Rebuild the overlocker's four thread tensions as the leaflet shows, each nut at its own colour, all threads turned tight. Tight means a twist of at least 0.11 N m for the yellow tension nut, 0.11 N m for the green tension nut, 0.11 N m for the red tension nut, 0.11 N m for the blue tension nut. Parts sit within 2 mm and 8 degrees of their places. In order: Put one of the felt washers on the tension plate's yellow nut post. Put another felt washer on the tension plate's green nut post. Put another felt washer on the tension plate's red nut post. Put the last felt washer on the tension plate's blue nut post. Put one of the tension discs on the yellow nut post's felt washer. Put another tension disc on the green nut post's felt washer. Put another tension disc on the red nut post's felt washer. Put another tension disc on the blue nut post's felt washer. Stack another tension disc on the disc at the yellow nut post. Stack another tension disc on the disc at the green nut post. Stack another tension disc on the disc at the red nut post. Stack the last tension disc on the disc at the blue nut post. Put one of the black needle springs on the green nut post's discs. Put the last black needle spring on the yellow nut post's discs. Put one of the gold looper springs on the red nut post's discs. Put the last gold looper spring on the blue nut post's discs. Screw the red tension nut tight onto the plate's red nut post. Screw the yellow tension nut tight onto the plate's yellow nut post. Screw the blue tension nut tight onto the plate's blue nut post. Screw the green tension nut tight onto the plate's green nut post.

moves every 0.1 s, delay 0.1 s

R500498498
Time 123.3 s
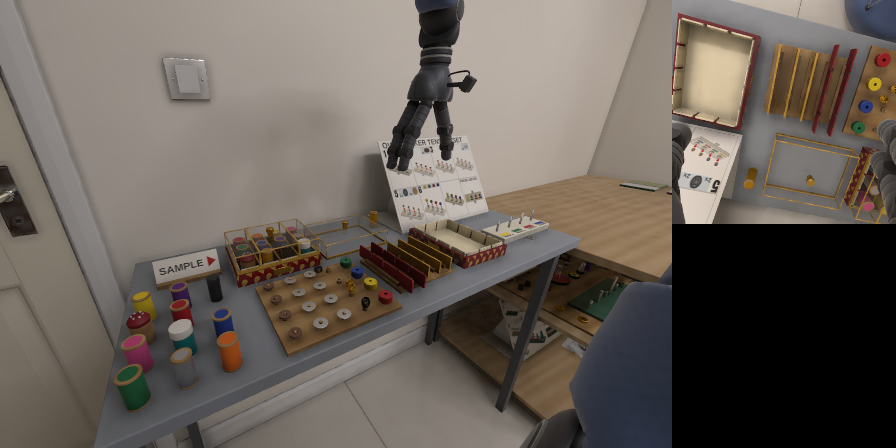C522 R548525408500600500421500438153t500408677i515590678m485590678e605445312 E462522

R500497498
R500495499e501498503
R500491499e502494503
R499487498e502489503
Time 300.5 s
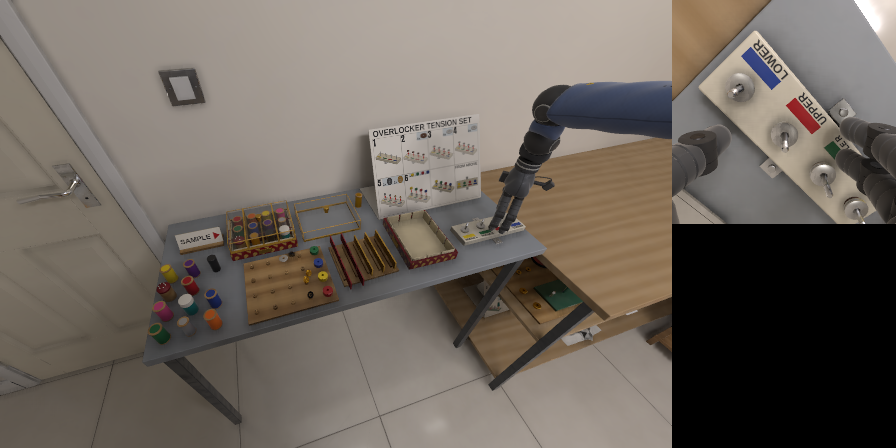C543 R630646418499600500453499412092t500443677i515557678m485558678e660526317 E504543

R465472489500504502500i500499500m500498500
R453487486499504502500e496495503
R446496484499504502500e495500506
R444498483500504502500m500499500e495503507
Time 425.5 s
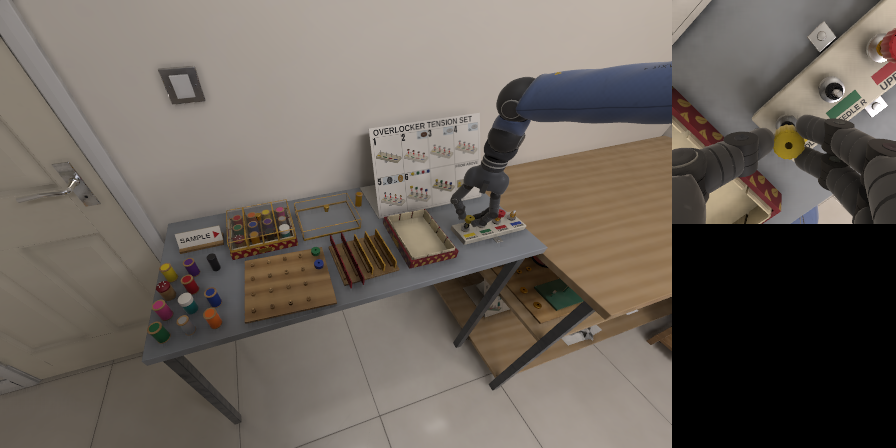C543 R601645410500600500588500453017t500481676i515519677m485520678e654519323 E504543

R499502499
R499498499
hold
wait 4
R500499499500510500500
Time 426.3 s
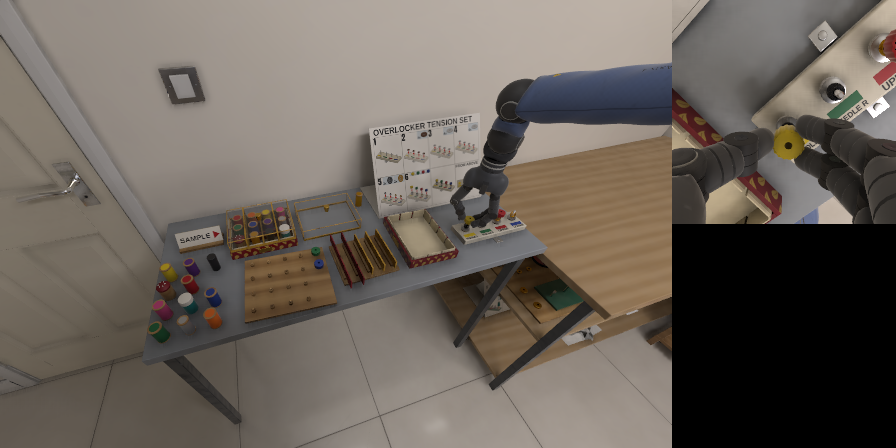C543 R601645410500600500588500453017t500481676i515519677m485520678e654519323 E504543

R500499499500521500500t500512496i500492497m500490497
R500499499500535500500t500513495
R500499499499545500500i500492497
R500499499499550501500e503513501
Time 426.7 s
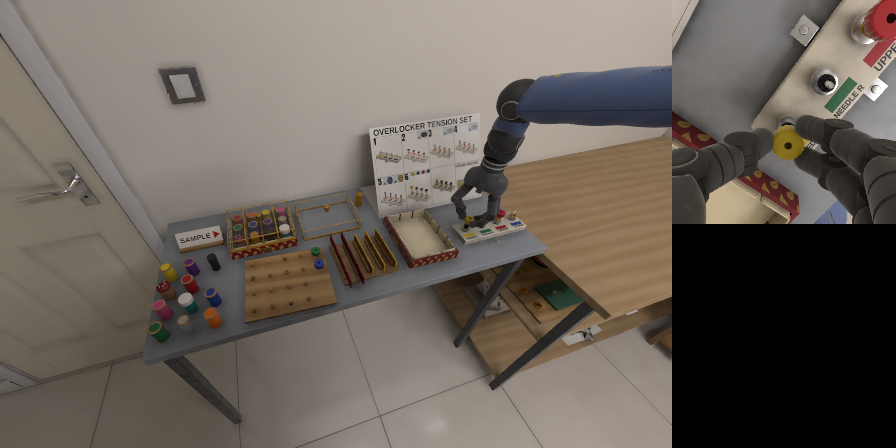C543 R602645410500600500565500424016t500481676i515518677m485520677e656523323 E504543

R501498499500551500500
R501498499500551500500
R501499499500551500500e503512500
R500499499500541500500
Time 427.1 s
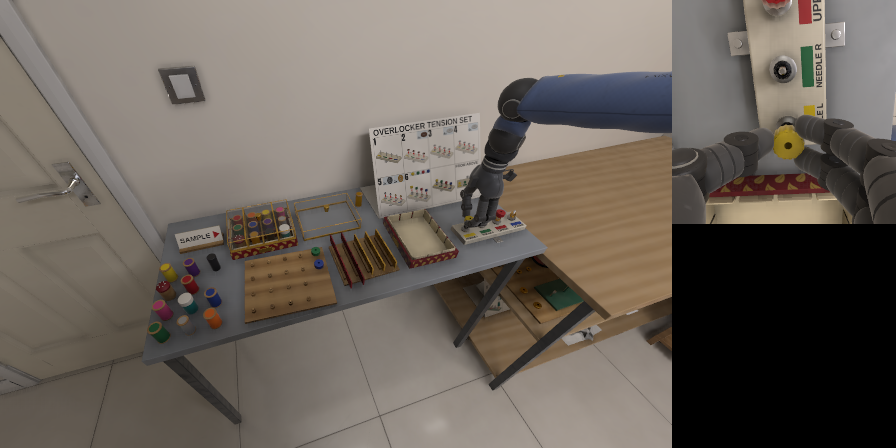C543 R602645410499600500497500400016t500481676i515518677m485520678e657527322 E504543

R499499499500522500500
R499499499500507500500
hold
hold
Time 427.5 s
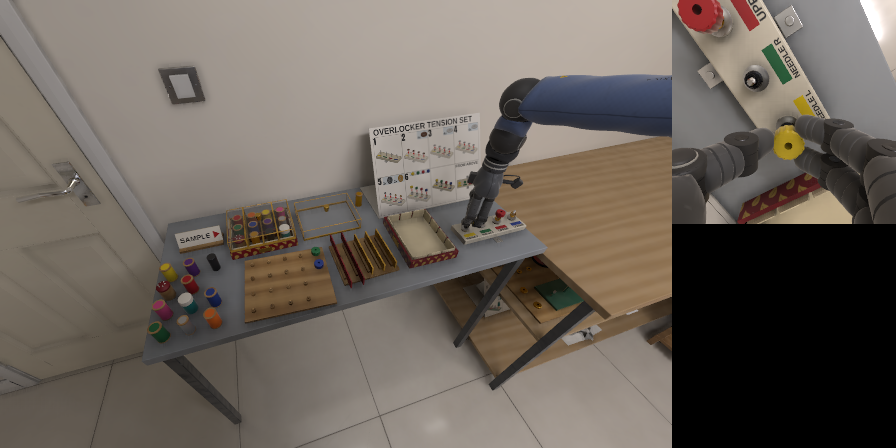C543 R602645410499600500468500405016t500481676i515518677m485520678e658528322 E504543

R499498499500498500500t500507498i500496499m500494498
R499498499500495500500t500501500i500499500m500499500
R498499498500488500500t500499500i500501500m500501500
R498499498500481499500t500498500i500502500m500503500
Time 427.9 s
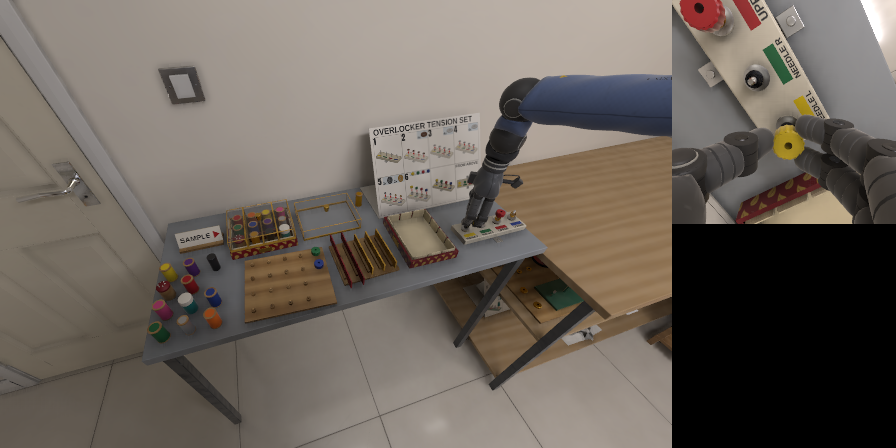C543 R602645410499600500473500404018t500480677i515519677m485521678e658528322 E504543

R498499498500476499500t500497500i500504500m500504500
R498499498500473500500t500498499
R498498499500471500500i500502500m500501500e498495501
R499497499501473500500
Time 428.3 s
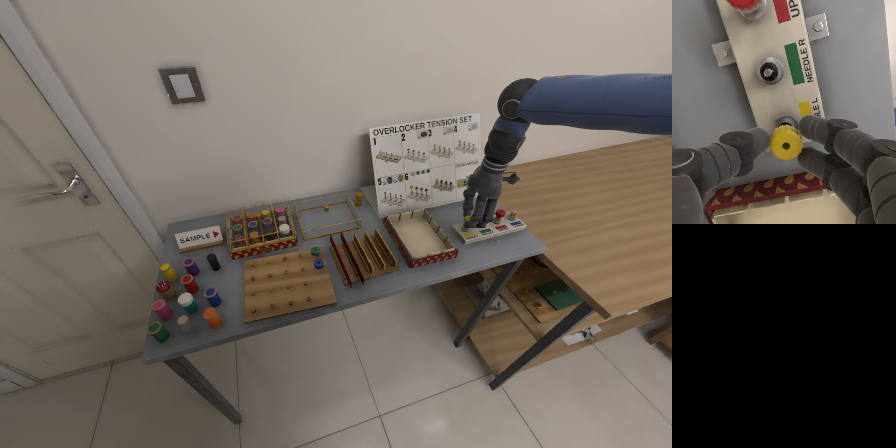C543 R602645410500600500509500400025t500476676i515523677m485524678e657526322 E504543

R499497499501483500500
R499499499500494500500t500498500i500501500
hold
hold
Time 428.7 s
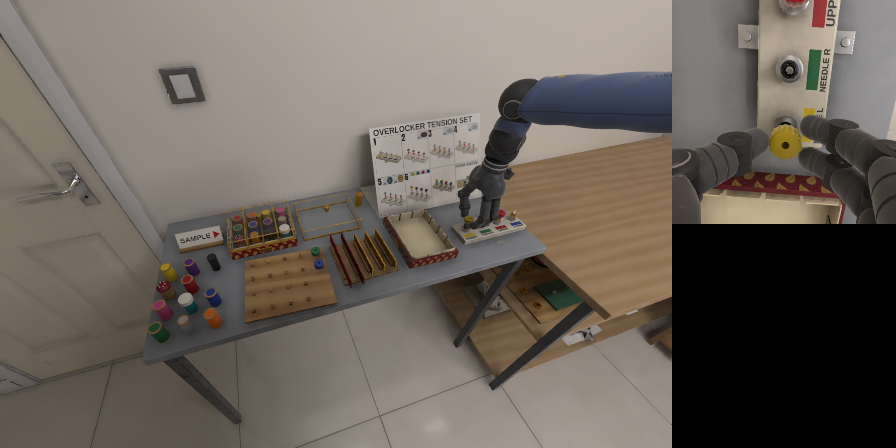C543 R602645410500600500529500404026t500475676i515523677m485524678e656525322 E504543

Rt500498500i500502500m500502500
hold
R501498497
R512498491i500501500
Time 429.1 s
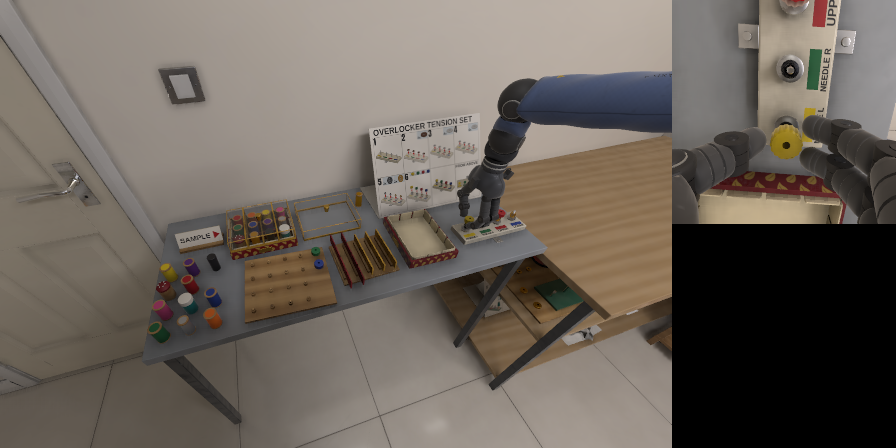C543 R602645410500600500529500404030t500473676i515525678m485526678e657525322 E504543

R522499484
R519499475e518502479
R506499468t500504500e516501480
R485498472t500506499e507500491
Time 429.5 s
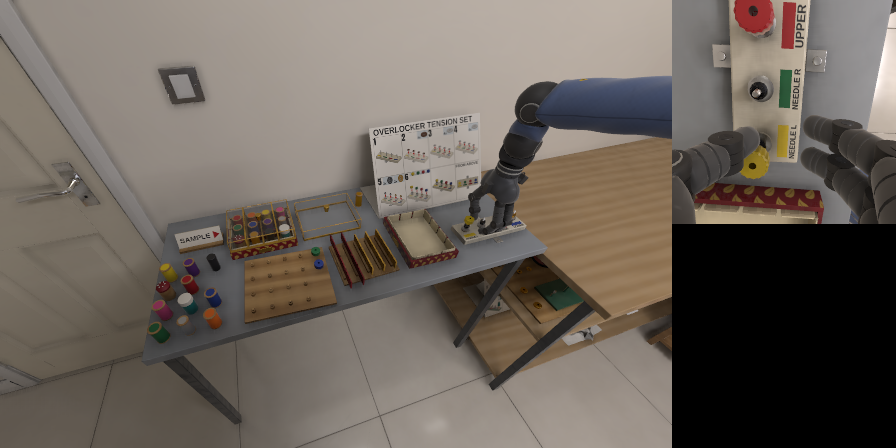C543 R609645401500600501528501404035t500469677i515525678m485526678e664525313 E504543

R468498483t500506499
R466499505
R476501522
R496501528t500494502
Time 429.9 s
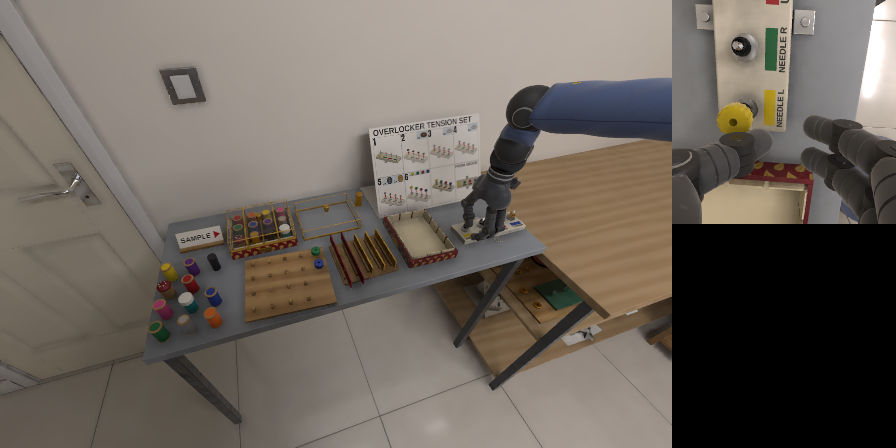C543 R599645402500600500529500404023t500481674i515526678m485526678e660525319 E504543

R514500524t500491503
R528499511t500492503
R530499495
R519498479t500503500e515501482
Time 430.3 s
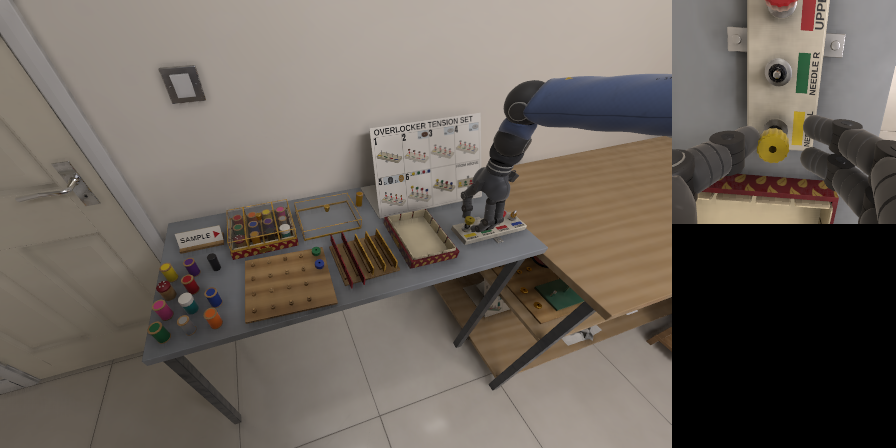C543 R607645407499600500529500404037t500467678i515526678m485526678e661526317 E504543

R504498470t500505499e515499481
R484497474t500506498
R468498484t500506498
R466499505
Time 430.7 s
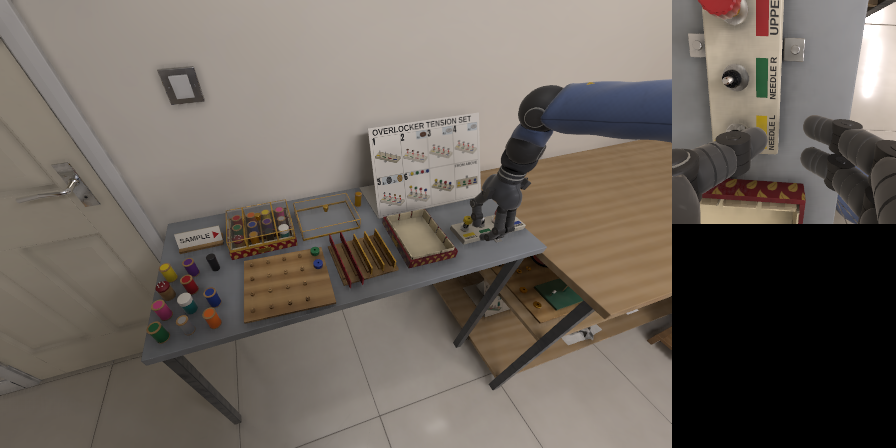C543 R604645398500600501528501404027t500477676i515526678m485526678e663525314 E504543

R477501522
R496500528t500494501
R513500525t500490503
R527500512t500492502
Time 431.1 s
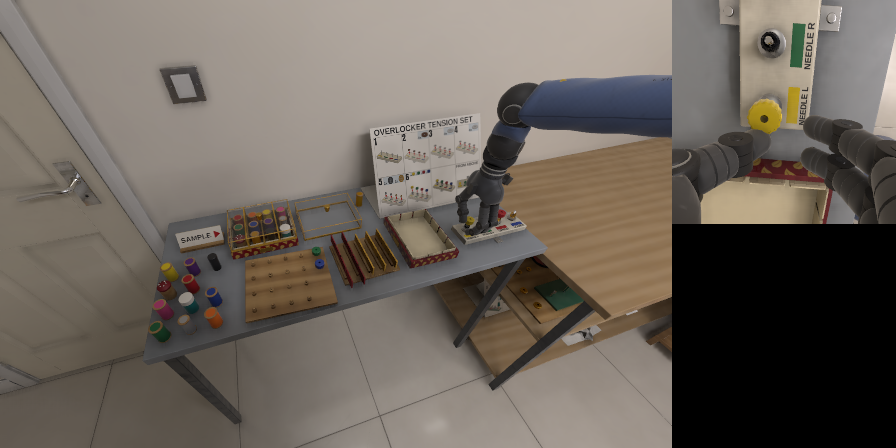C543 R601645407500600500530500404033t500470677i515526678m485526678e659525320 E504543

R530500496e511502488
R520498479t500502500e516500481
R505497470t500504499
R484497473t500506499
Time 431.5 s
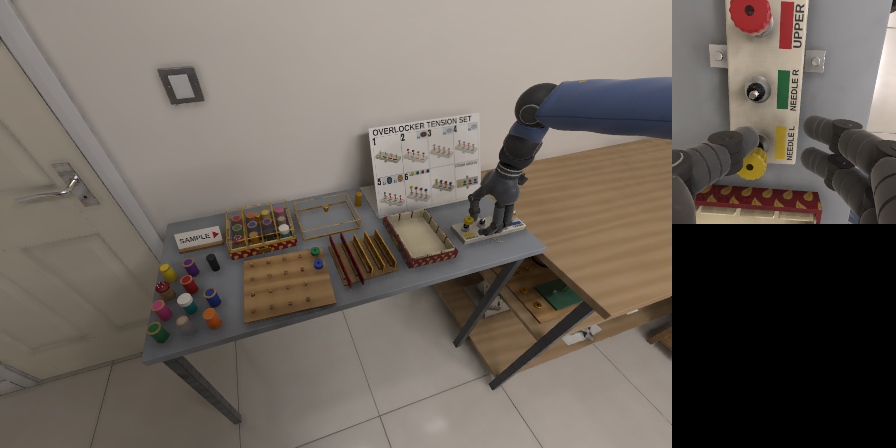C543 R609646401500600500528500404037t500467678i515526678m485526678e664525313 E504543

R468498484
R466499505t500501500
R476500522t500497501
R495500528t500494502
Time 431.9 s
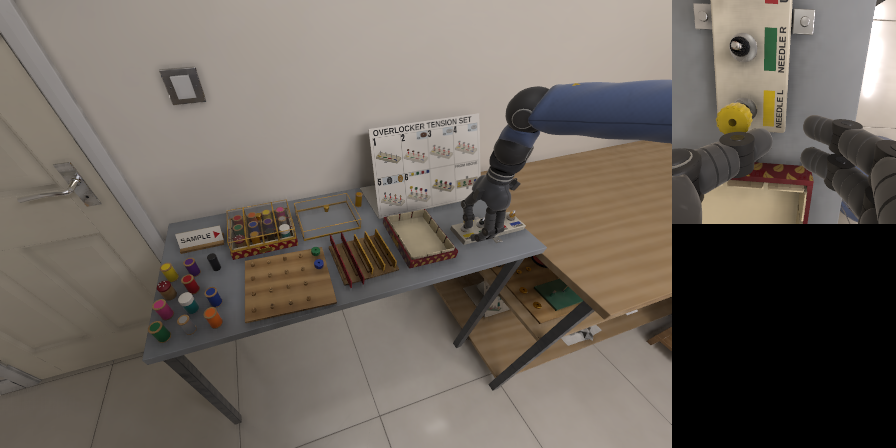C543 R599645401500600500529500404022t500481674i515526678m485526678e660526319 E504543

R513500526t500490503e491499510
R528500512t500492502
R529499495
R520498479
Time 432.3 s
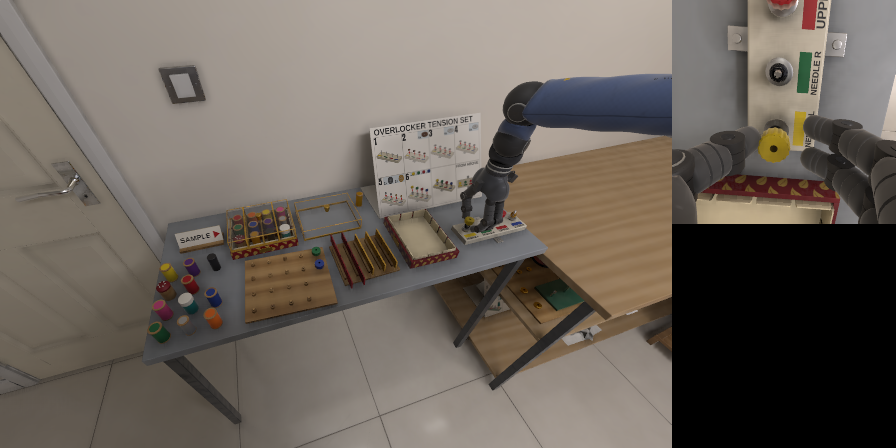C543 R607646407499600500529500404037t500467678i515526678m485526678e660525317 E504543

R505498469t500504499
R483498469t500506499
R465498477t500507498
R460498503t500501500e483498521
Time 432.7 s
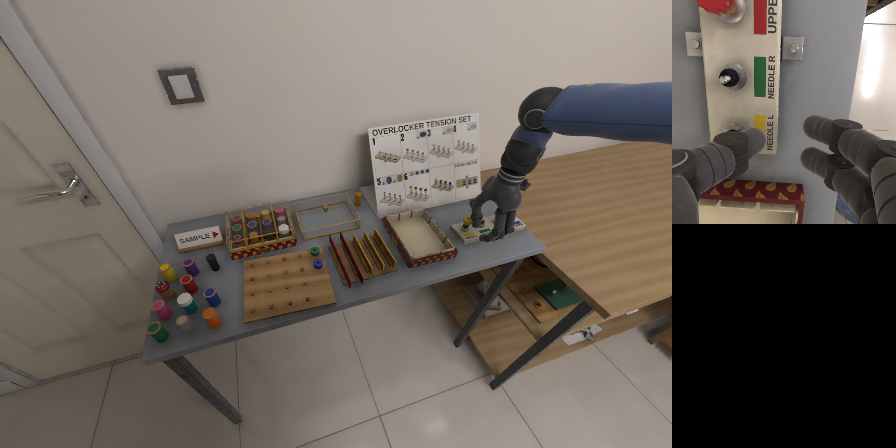C543 R603646397499600501528501404030t500474676i515526678m485526678e664526313 E504543

R471500527e474497531
R495499537t500499500
R515499532500496500500
R516498517501479500500
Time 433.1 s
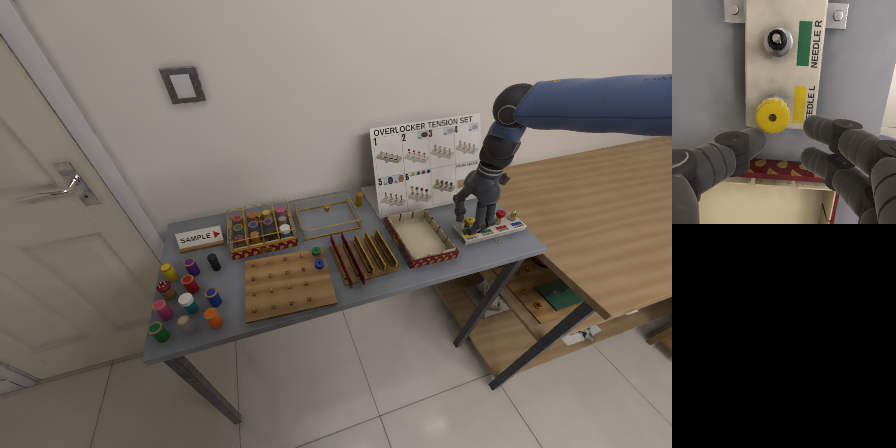C543 R600646408500600499531500405031t500473676i515526678m485526678e657525322 E504543

R506497504501464500500
R499497499501470500500
hold
hold
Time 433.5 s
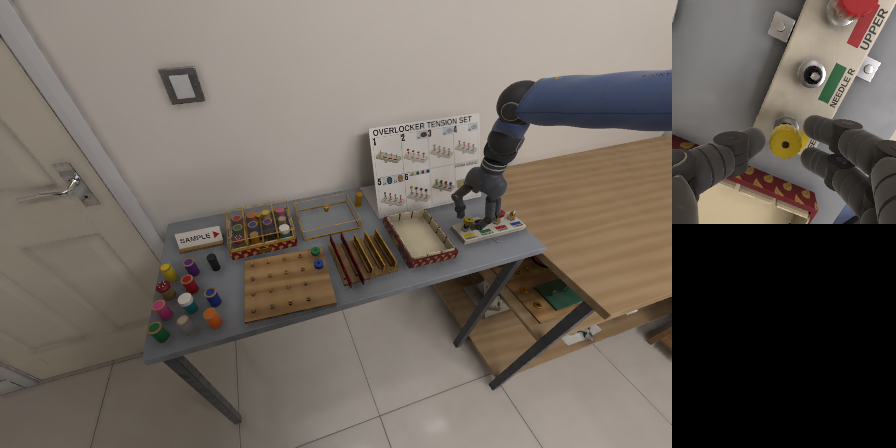C543 R602646410499600500563500422031t500472676i515526678m485526678e656523323 E504543

R499499499500500500500
hold
R499498499t500503500i500498500m500497500
Rt500504500i500496500m500495500
